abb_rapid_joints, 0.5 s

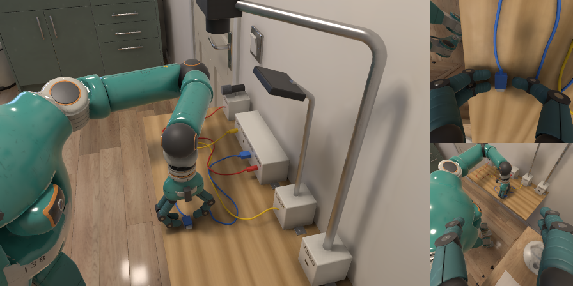R joints 54 107 29 117 -26 79 -103, 271 -177 395, 17 75 -64, 98 -21 1, 126, tips 0 -75 146, 12 74 147, -12 74 147. L joints 86 71 -58 131 90 -92 -64, 384 186 8, 1 0 -100, 79 61 0, 32, tips 0 25 130, 12 -24 130, -12 -24 130. Torso joints 419. Base. Camera 644 -344 680, -27 75 -60, 95 33 -1
T_ROB_R: MoveAbsJ [54.1,107.2,28.8,117.4,-25.8,78.8,-102.7], vmax, fine, tool0;
T_ROB_R: g_MoveTo 126.1;
T_ROB_R: Set_thumb [0.0,-74.9,145.6];
T_ROB_R: Set_index [11.5,73.6,146.7];
T_ROB_R: Set_middle [-11.5,73.6,146.7];
T_ROB_L: MoveAbsJ [86.4,71.3,-57.8,130.6,89.5,-92.1,-63.8], vmax, fine, tool0;
T_ROB_L: g_MoveTo 31.6;
T_ROB_L: Set_thumb [0.0,24.8,129.8];
T_ROB_L: Set_index [11.5,-24.0,130.5];
T_ROB_L: Set_middle [-11.5,-23.7,130.4];
Set_torso [418.8];
Set_base [0.0,0.0,0.0];

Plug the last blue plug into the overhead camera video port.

T_ROB_R: MoveAbsJ [54.1,107.4,28.7,117.4,-25.7,78.7,-102.9], vmax, fine, tool0;
T_ROB_L: MoveAbsJ [84.8,71.0,-58.6,130.3,87.7,-91.0,-64.3], vmax, fine, tool0;
T_ROB_L: g_MoveTo 31.5;
T_ROB_L: Set_index [11.5,-23.7,130.4];
T_ROB_L: Set_middle [-11.5,-23.5,130.9];
Set_base [-0.1,0.1,0.0];
